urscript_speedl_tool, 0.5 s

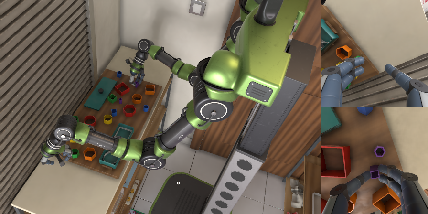R -4 1270 1284, 2 100 2, 61 -3 79, 13, tips 0 -15 145, 12 15 147, -12 15 146. L -301 1162 690, 2 98 18, -85 11 -51, 42, tips 0 30 145, 12 -29 147, -12 -29 147. Base. Camera 2162, 8 75 66, 99 -11 0

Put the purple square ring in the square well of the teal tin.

speedl(in_tool([-0.002, -0.003, -0.065, 0.00, 0.00, 0.00]), a=5) # right
rq_move(255) # right
set_thumb([0.000, -0.005, 0.001]) # right
set_index([0.000, 0.002, 0.001]) # right
set_middle([0.000, 0.002, 0.001]) # right
speedl(in_tool([0.000, 0.000, 0.000, 0.00, 0.00, 0.00]), a=5) # left
rq_move(169) # left
set_thumb([0.000, 0.000, 0.000]) # left
set_index([0.000, 0.000, 0.000]) # left
set_middle([0.000, 0.000, 0.000]) # left
set_base([0.000, 0.000, 0.000])
